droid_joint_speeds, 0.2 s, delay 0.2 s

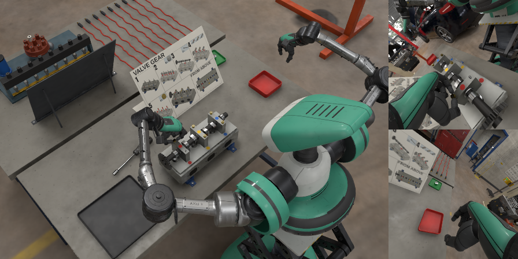R joints 121 87 -87 114 -103 86 -140, 472 -400 252, -1 0 -100, 97 -26 -1, 22, tips 15 21 124, 16 72 125, 6 44 74, -10 40 66, -21 39 60. L joints 112 55 -99 89 132 -80 -72, 491 193 153, 1 1 -100, 23 97 1, 5, tips 18 -33 107, 18 -61 108, 7 -43 74, -10 -40 66, -21 -39 60. Torso joints 226. Base. Camera -257 697 1404, 47 -38 -80, -65 -76 -2

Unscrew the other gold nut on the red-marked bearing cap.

[0.01, -0.01, 0.00, 0.00, 0.00, 0.01, 0.01, 0.77, 0.000, 0.000, 0.000, 0.000, 0.000, 0.000, 0.000, 0.000, 0.000, 0.000, 0.000, 0.000, 0.000, 0.000, 0.000, -0.09, -0.45, 0.09, -0.42, -0.18, -0.77, -1.01, 0.97, 0.001, 0.021, -0.006, -0.001, -0.004, -0.005, 0.000, 0.000, 0.000, 0.000, 0.000, 0.000, 0.000, 0.000, 0.000, -0.001, 0.000, 0.000, 0.00]
